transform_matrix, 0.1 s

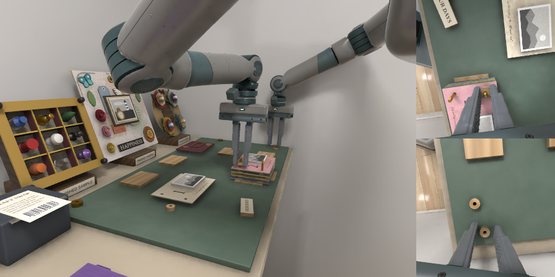R 622 -514 33, 0 1 -100, 98 17 0, 32. L 476 -85 71, 0 0 -100, 91 42 0, 18. Base. Camera 37 490 295, 69 -69 -22, -70 -71 3
right matrix: -0.173 0.985 0.003 0.622 0.985 0.173 0.006 -0.514 0.005 0.004 -1.000 0.033; gripper: 0.032
left matrix: -0.420 0.908 0.002 0.476 0.908 0.420 0.002 -0.085 0.001 0.003 -1.000 0.071; gripper: 0.018
base: 0.000 0.000 0.000

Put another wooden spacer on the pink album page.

right matrix: -0.172 0.985 0.004 0.622 0.985 0.172 0.005 -0.513 0.004 0.004 -1.000 0.026
left matrix: -0.419 0.908 0.002 0.477 0.908 0.419 0.002 -0.084 0.001 0.003 -1.000 0.064; gripper: 0.013
